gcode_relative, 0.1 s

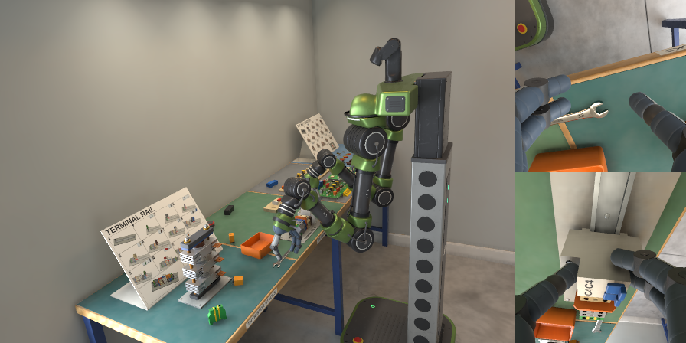R 382 96 75, -2 34 -94, -98 -21 -6, 33, tips 0 -26 146, 12 18 145, -12 30 147. L 288 502 82, 0 0 -100, 36 93 0, 53, tips 0 35 146, 12 -34 147, -12 -35 146. Base. Camera -290 1549 779, 51 -80 -31, -86 -51 -10

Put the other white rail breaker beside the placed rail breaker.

T1 G91 G1 X0.0 Y-0.2 Z-4.3 A0.0 B0.0 C0.0 S18.6
T1 M100 (thumb) 0.0 -1.2 0.5
T2 G91 G1 X0.0 Y0.0 Z0.0 A0.0 B0.0 C0.0 S52.5
